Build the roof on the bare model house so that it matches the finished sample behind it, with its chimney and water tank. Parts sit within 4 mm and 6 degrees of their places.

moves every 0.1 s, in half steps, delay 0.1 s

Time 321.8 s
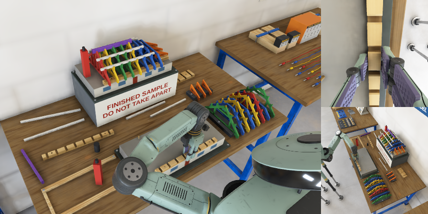C542 R547738446500600500557500418026e489680377

hold
hold
hold
hold
R500490500
R500476498
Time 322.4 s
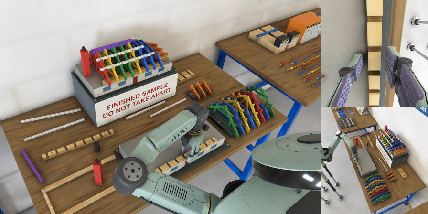C542 R547738446500600500557500418039e489680377

R498458498
R491448494
R467450479
R446460463
R441482458
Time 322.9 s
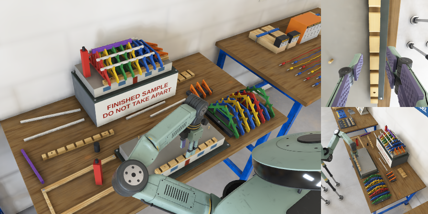C542 R542726442500600500557500418039e489676372

R448506463
R468522477
R485526491
R496516497
R500504500
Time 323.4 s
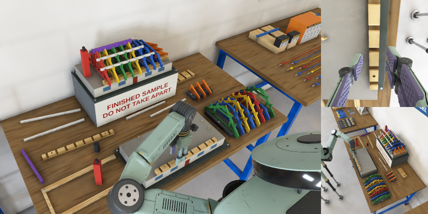C542 R533729436500600500557500418039e487680359

hold
hold
B502499499
B508494496
B518488493
B528482489
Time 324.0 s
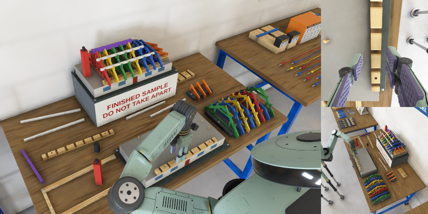C542 R534729439500600500556500417039e487681361

B535476485
B541472483
B547468480
B550465479
B552464478
